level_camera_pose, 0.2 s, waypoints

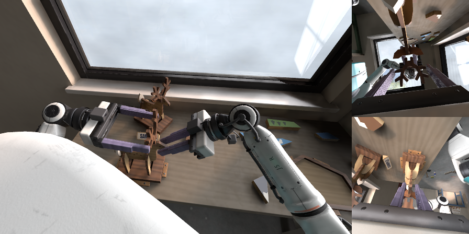R -40 412 264, -78 62 9, -11 0 -99, 32. L -75 338 268, 98 16 -11, 11 0 99, 109. Base. Head 35 46. Camera 589, 0 72 69, 100 0 0
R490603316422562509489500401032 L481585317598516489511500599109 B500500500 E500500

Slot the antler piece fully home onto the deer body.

R490603316422562509489500401000 L481586317598516489512500599097
